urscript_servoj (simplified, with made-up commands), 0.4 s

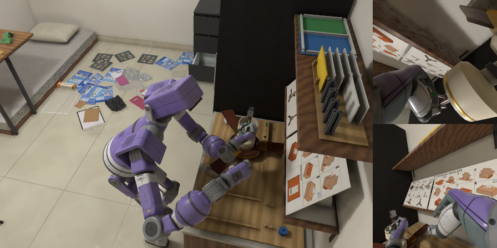R joints 66 56 -10 115 102 -54 24, 494 -145 1169, 3 82 -57, 85 27 44, 11, tips 15 28 124, 15 65 125, 7 44 74, -10 40 66. L joints 54 12 -42 102 -90 -89 -25, 515 222 1068, -4 93 35, -96 5 -26, 3, tips 18 -34 106, 19 -58 108, 7 -45 62, -10 -43 56. Torso joints 408. Base. Camera 454 -946 2181, -17 69 -71, 97 23 -1
right: servoj([1.1530, 0.9689, -0.1746, 2.0104, 1.7857, -0.9485, 0.4186])
right: rq_move(225)
right: set_thumb([0.015, 0.028, 0.124])
right: set_index([0.015, 0.065, 0.125])
right: set_middle([0.007, 0.044, 0.074])
right: set_ring([-0.010, 0.040, 0.066])
left: servoj([0.9376, 0.2058, -0.7405, 1.7835, -1.5759, -1.5610, -0.4353])
left: rq_move(248)
left: set_thumb([0.018, -0.034, 0.106])
left: set_index([0.019, -0.058, 0.108])
left: set_middle([0.007, -0.045, 0.062])
left: set_ring([-0.010, -0.043, 0.056])
set_torso([0.408])
set_base([0.000, 0.000, 0.0000])

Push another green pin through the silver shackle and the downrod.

right: set_ring([-0.010, 0.041, 0.065])
left: servoj([0.9264, 0.2372, -0.7189, 1.8044, -1.5566, -1.5465, -0.4275])
left: rq_move(255)
left: set_thumb([0.018, -0.037, 0.104])
left: set_index([0.020, -0.053, 0.105])
left: set_middle([0.007, -0.045, 0.063])
left: set_ring([-0.010, -0.042, 0.056])
